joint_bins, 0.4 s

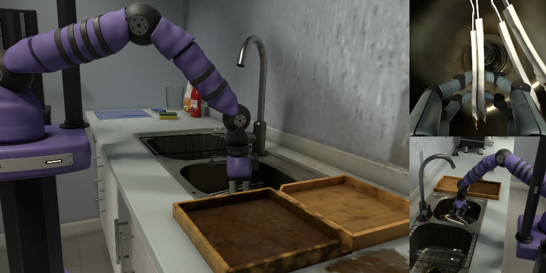R joints -61 65 10 76 -13 34 -71, 289 572 738, 1 11 -99, -84 54 5, 11, tips 18 -13 146, 18 14 146, -18 16 146, -18 -15 146. Torso joints 542. Camera 1023 120 1132, -89 40 -23, 41 91 2

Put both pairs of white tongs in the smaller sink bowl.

120 145 121 117 123 124 136 0 128 128 128 128 128 128 128 129 129 128 128 128 128
